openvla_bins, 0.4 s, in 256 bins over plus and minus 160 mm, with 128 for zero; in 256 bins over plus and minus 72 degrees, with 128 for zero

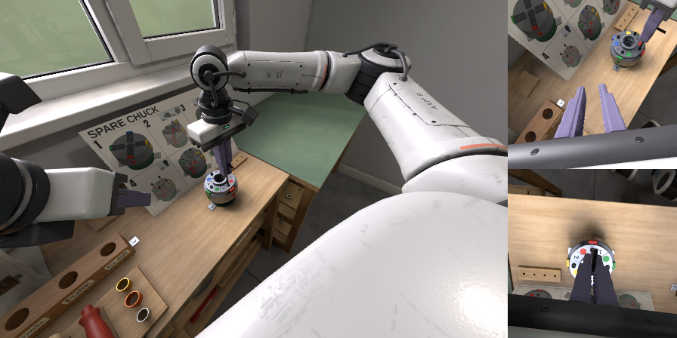R -80 4 483, -2 70 72, -66 53 -53, 5. L -218 57 311, -4 20 98, 100 -5 5, 23. Base. Camera 503, 0 -70 -71

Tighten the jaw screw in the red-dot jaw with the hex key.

128 128 128 128 124 124 0 128 128 128 128 128 128 45 128 128 128
